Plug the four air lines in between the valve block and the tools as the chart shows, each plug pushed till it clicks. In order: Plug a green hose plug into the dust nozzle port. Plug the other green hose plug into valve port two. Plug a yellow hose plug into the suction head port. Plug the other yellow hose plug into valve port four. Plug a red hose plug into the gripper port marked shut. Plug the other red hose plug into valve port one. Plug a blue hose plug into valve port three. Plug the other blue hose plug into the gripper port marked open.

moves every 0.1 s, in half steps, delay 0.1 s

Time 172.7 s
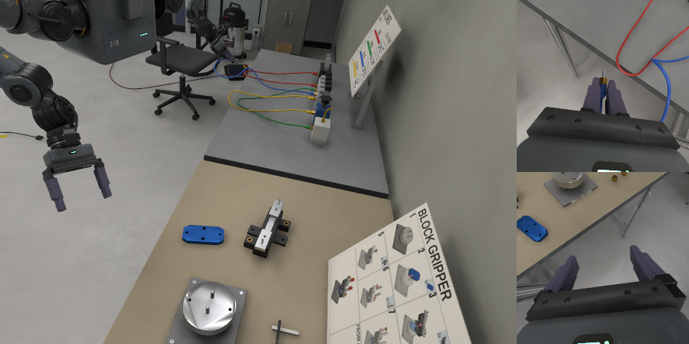C538 R417646399542570443433482428094e327549432 L485666704568571521529500404015e451544683

R500462500e500462498 L500462500e500462500
R500458500e500460500 L500458500e500458498
R500462500e500462500 L500462500e500460500
R500462500e500462500 L500462500e500462500
R500462500e500462500 L500460500e500460500
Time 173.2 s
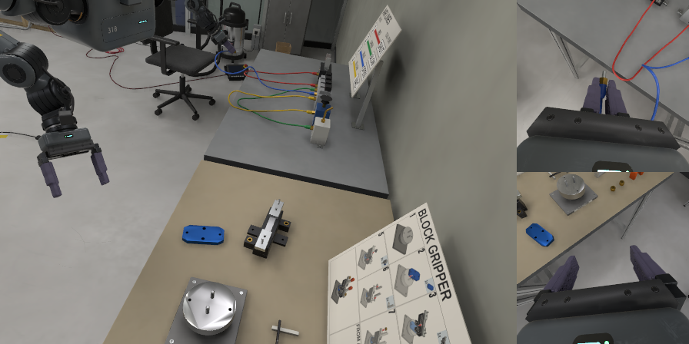C538 R417636399542570443433482428094e327538432 L485656704568571521529500404015e451534683

R500462500e500462500 L500462500e500460500
R500464500e500464498 L500464500e502462500
R500460500e500462500 L500462500e502460500
R500460500e500460500 L500460500e500458500
R502460500e500460500 L500460500e500460500
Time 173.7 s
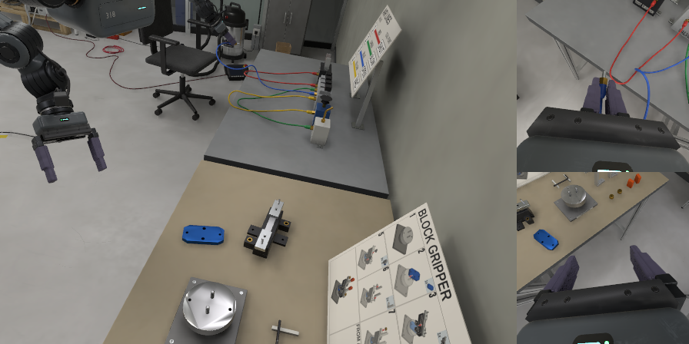C538 R417626399542570443433482428094e327527432 L485646704568571521529500404015e451523683

R500466500e500464498 L500466500e502464502
R500476500e501472494 L500476500e501474504
R500488500 L500488500
hold
hold
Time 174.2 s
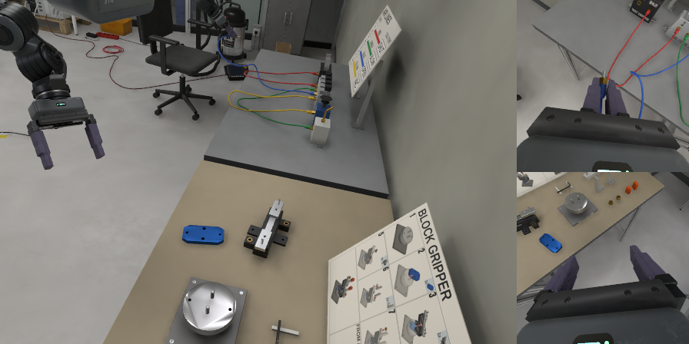C538 R417617399542570443433482428094e328519431 L485637704568571521529500404015e451515684

R500498500
hold
hold
B505501501
B515504503
B529509507
